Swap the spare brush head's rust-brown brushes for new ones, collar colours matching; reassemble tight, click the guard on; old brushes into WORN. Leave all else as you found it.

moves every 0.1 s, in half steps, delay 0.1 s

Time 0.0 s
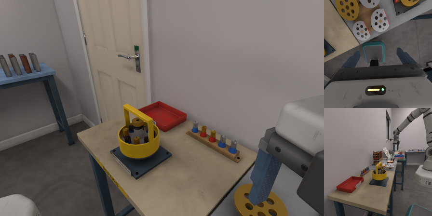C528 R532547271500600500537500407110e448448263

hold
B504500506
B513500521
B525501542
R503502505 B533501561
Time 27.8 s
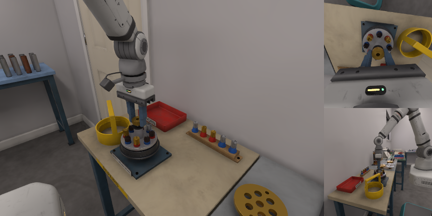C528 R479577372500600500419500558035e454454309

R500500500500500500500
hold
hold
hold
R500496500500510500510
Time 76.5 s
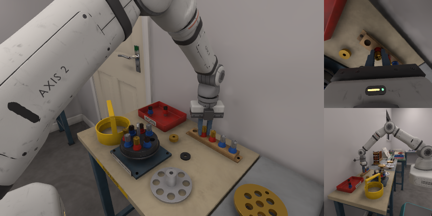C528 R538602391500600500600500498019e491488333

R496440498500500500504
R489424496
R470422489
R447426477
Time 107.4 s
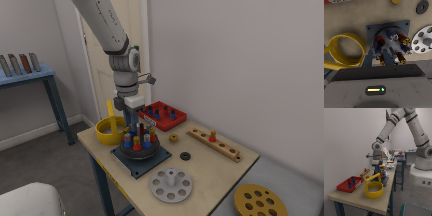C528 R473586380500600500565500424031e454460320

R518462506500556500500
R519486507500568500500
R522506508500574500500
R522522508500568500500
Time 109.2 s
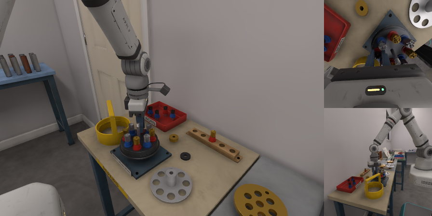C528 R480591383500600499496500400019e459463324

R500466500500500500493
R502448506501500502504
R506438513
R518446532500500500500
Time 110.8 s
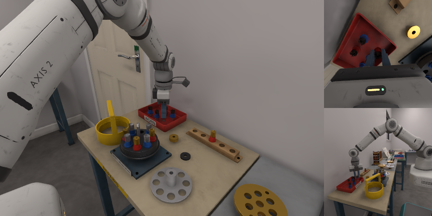C528 R500600419500600499495499400019e471490347

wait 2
R499500498
hold
R499500498500500500512
hold
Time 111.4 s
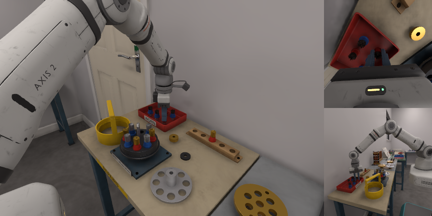C528 R501603419500600500495500400019e471492348

hold
hold
R500492500
R500474500
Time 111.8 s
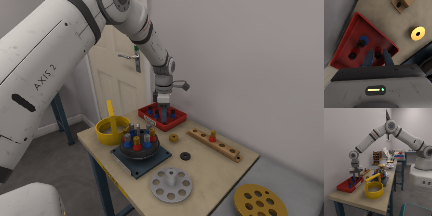C528 R500603419500600500495500400031e471492348

R500452500
R500434500
R506428495
R520432483
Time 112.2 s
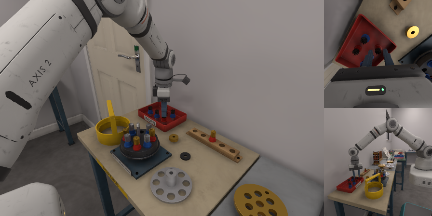C528 R500595419500600500495500400031e470488345

R540444467
R563458450
R578470438
R584480432
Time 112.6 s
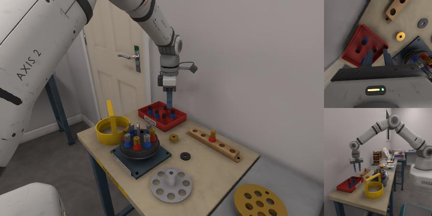C528 R508583413500600500495500400031e472481339

R584490432
R586498431
R586508431
R584520432499502498500
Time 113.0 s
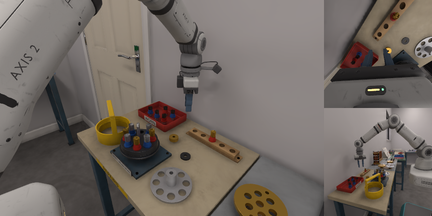C528 R525580400500600500495500400031e480478331

R578534438
R565550446
R548562460
R526570478
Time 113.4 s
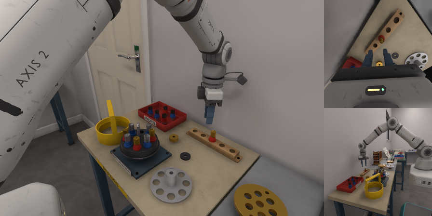C528 R541587387500600500494500400031e489480327

R511570491500500500500
R502556499
R500536500
R498516501
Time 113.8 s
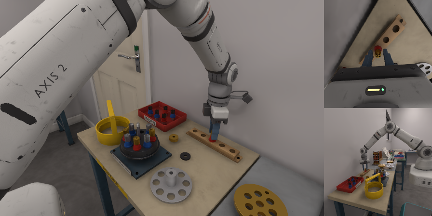C528 R544600384500600500495500400031e494486329

hold
hold
R500500500
R500500500500500500482
hold
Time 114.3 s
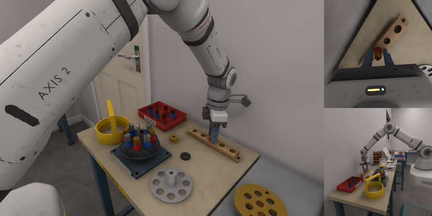C528 R544603384500600500495500400031e494487330

hold
hold
R500498500
R500484500
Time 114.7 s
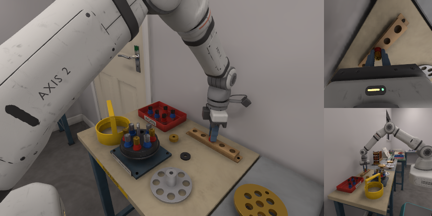C528 R544603384500600500495500400019e494487330

R499464498500500500493
R490436498500500500504
R477416498
R456408500
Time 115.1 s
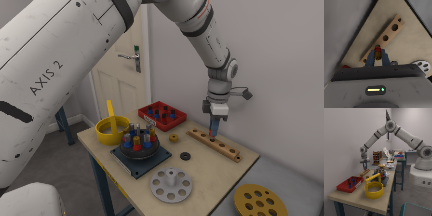C528 R543594384500600500495500400019e492484328

R436414498500500500500
R421426498
R411438496
R404450497
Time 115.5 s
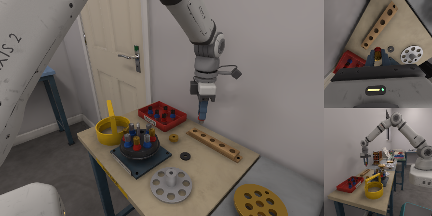C528 R530577384500600500495500400019e482471322

R398458496
R394468497500498500500
R392478499
R391490497
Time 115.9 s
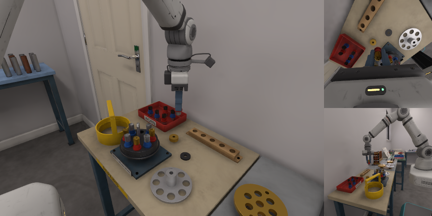C528 R512570383501600500495500400019e469462317

R391500497
R395514496500500503500
R405530498
R429548499
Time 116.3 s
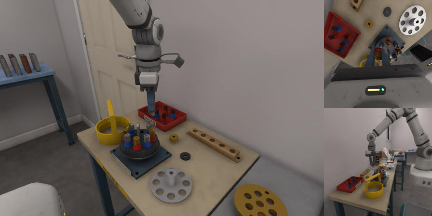C528 R488571383500600500496500400019e458457313

R456562500
R482562500
R494552499
R500530500
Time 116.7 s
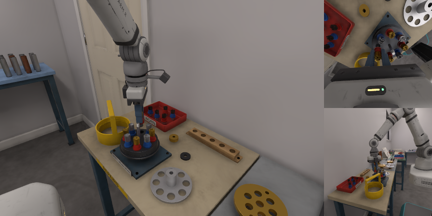C528 R480582382500600500495500400019e456459318

hold
hold
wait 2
R502504499
R502508499
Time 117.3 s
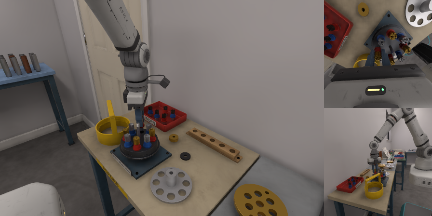C528 R480585382500600500495500400019e457461320

R502518499
R500526500
R500530500
R502526499
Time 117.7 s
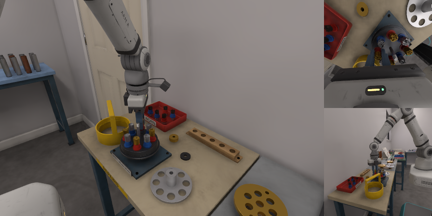C528 R480588382500600500495500400019e458462322

R500516500
hold
hold
R500500500
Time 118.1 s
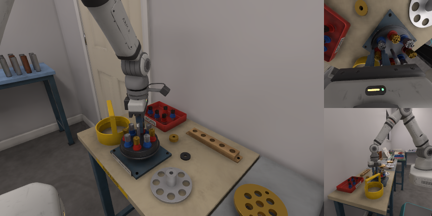C528 R480592382500600500495500400019e459463324

hold
hold
hold
R500500500500500500512
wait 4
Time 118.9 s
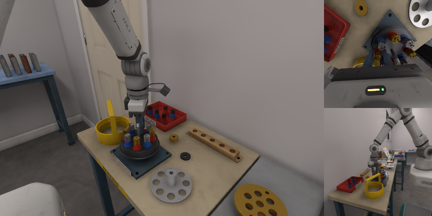C528 R480592382500600500495500400031e459463324

hold
R500492500
R500472500
R502446499
R502416496500498500500
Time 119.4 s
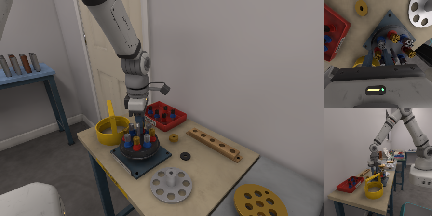C528 R480590382500600500495500400031e458462323

R505402491500492500511
R514410476500482500500
R527436457500466500500
R535466439500444500500
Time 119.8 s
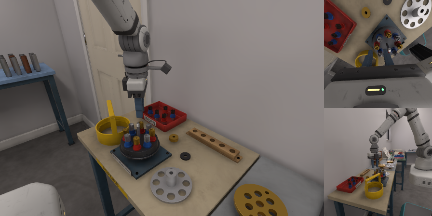C528 R481572380500600500501500400031e455456312

R541492430499428498500
R541512430499418498500
R540524433499416498500
R538532437500414500500
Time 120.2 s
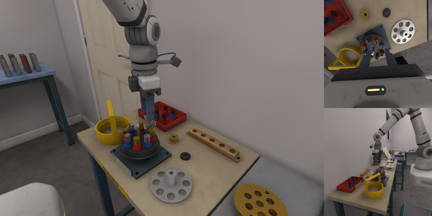C528 R489569367500600500545500411042e455452302

R537538435499416498500
R539546434499416498500
R539554431499418498500
R541564430499424498500
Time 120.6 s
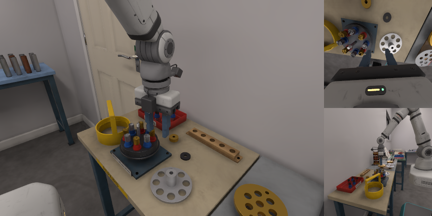C528 R495575356500600500583500445042e459452300

R537566435499438498500
R528558453500460500500
R517542473500480500500
R507522489
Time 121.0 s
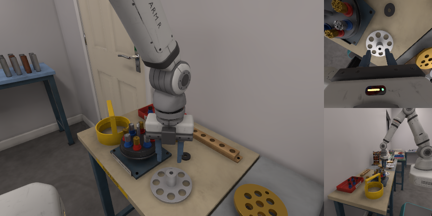C528 R504589342500600500600500492042e467454301

R500506497499498498500
hold
hold
R501514502
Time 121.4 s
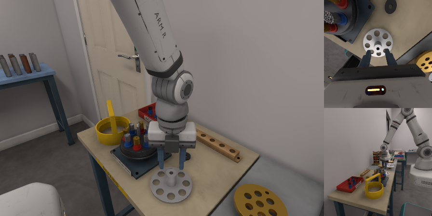C528 R504592340500600500600500496042e469455302

R501528502
R500540500
R500542500
R500536500
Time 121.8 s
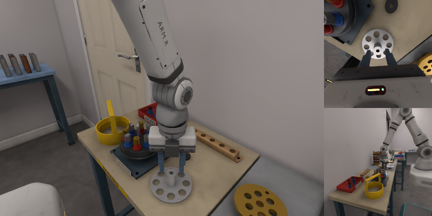C528 R505596340500600500600500495042e472458305

R500528500
hold
R498504501
hold
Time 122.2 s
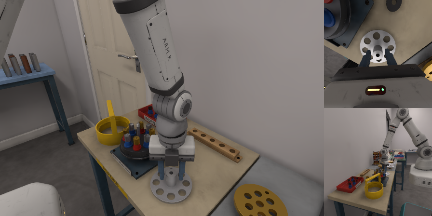C528 R505602340500600500600500495042e476461309

R500500500
hold
R499500498500500500478
hold
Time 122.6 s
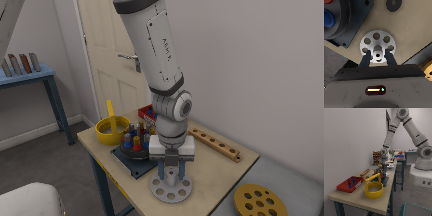C528 R505602340500600500600500495042e476461309

R500500500
hold
hold
hold
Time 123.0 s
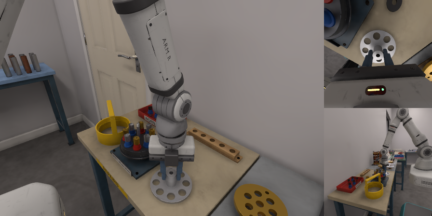C528 R504602340500600500600500495030e476461309

R500488500
R500468500
R498438501
R498408501
R491390510
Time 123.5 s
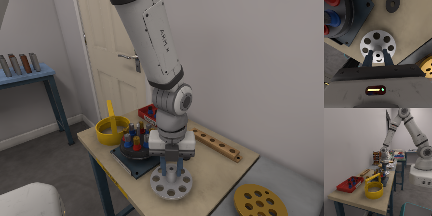C528 R504597340500600500600500495030e472458305

R481388524
R466400541
R455414558
R442432571
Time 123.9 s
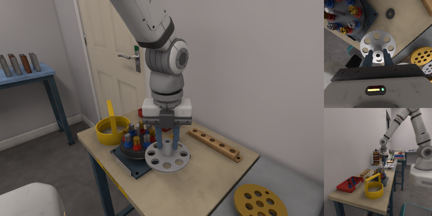C528 R501575345500600500600500495030e459450294

R434450581
R433470585
R431488586
R442506574
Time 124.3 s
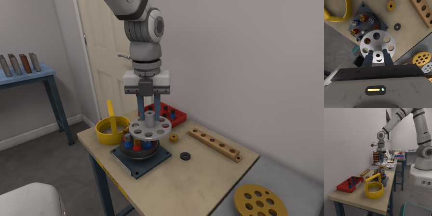C528 R488564360501600500600499495030e453449295

R458522553501498502500
R479524528
hold
R498502501
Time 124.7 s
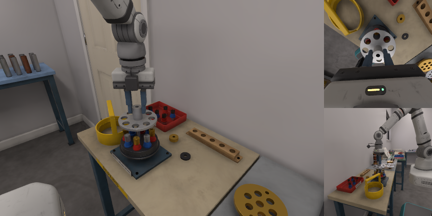C528 R479567372500600500600500496030e452452303

hold
hold
R500502500
R500506500500502500500
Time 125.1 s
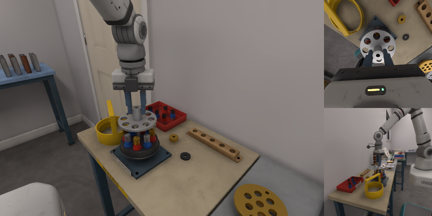C528 R479568372500600500600500496030e452452303

R500512500
R500518500
R500522500
R500524500
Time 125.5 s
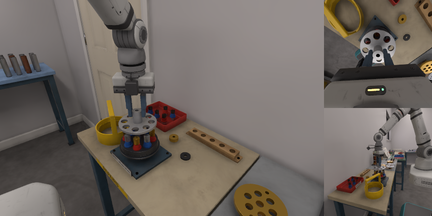C528 R479571372500600500600500495030e453452305

R500524500
R500522500
R500522500
R500522500
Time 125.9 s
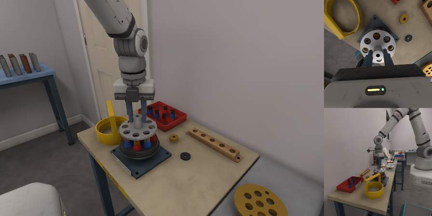C528 R479576372500600500600500495030e454454308

hold
hold
R499498498
hold
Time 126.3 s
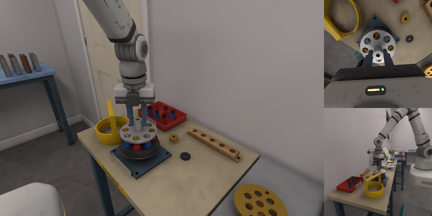C528 R479578372500600500600500495030e455455310

hold
R500506500
R500516500
R500522500
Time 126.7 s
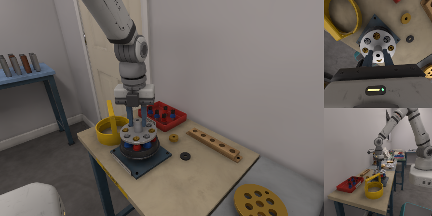C528 R479580372500600500600500495030e455455310

R500522500
R500522500
R502520499
R502514499
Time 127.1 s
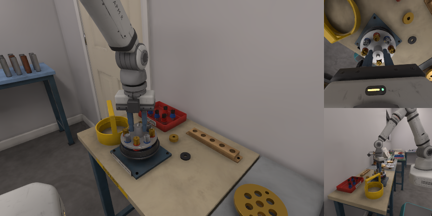C528 R479585372500600500600500495030e456457313

hold
hold
R500498500
hold
hold
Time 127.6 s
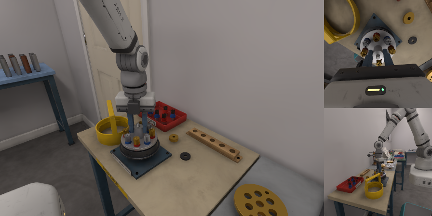C528 R479585372500600500600500495030e456457314

hold
R500500500500500500510
hold
hold
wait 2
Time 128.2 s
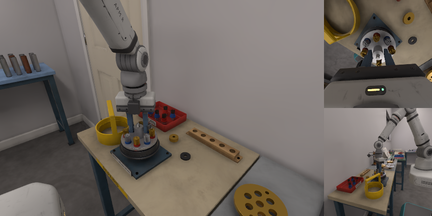C528 R479585372500600500600500495034e456457314

R500486500
R500470500
R506446498
R515432496500502500509
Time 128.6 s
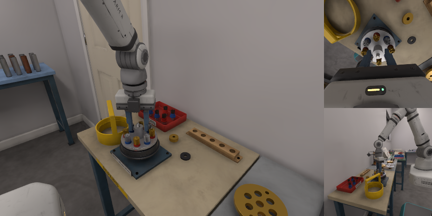C528 R479582372500600500600500495040e456456312

R532440497500504500500
R549462496500506500500
R567496496500512500500
R583524493500516500500
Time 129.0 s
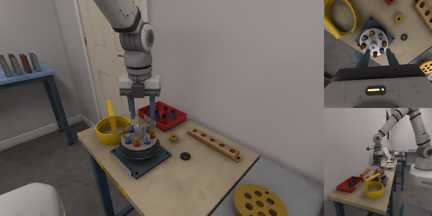C528 R485571371500600500600500493049e455453306

R587548492500518500500
R586562494499518498500
R579570494499518498500
R573576494500516500500
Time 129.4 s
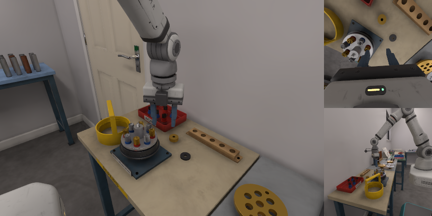C528 R502579370500600500598500481049e465458311

R563580494500512500500
R555582494502508499500
R536570496500504497500
R522552498
